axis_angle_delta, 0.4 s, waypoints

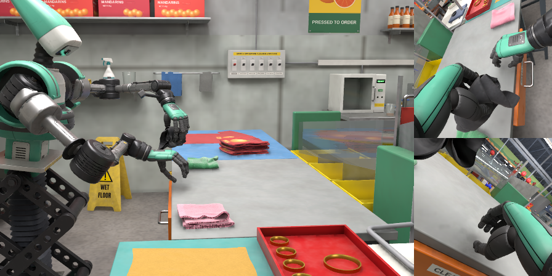R 497 16 839, 47 -1 -88, 88 1 47, 26, tips 15 27 124, 21 67 125, 4 67 125, -12 68 121, -28 70 109. L 479 153 955, -1 -1 -100, -58 82 0, 21, tips 16 -27 125, 21 -63 126, 4 -63 125, -13 -58 122, -28 -58 110. Base. Camera 489 -1497 1240, 7 98 -17, 100 -7 0

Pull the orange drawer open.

right position: 0.0 0.0 0.0; gripper: 2.6; thumb: 0.0 0.0 0.0; index: 0.0 0.0 0.0; middle: 0.0 0.0 0.0; little: 0.0 0.0 0.0
left position: -0.1 0.0 0.0; rotation: -0.17 -0.57 -0.80 0.1; gripper: 0.6; thumb: -0.1 -0.3 0.0; index: 0.0 0.3 -0.1; middle: 0.0 0.1 -0.1; ring: 0.0 0.1 0.0; little: 0.0 0.0 0.0
base: -0.9 0.0 0.0
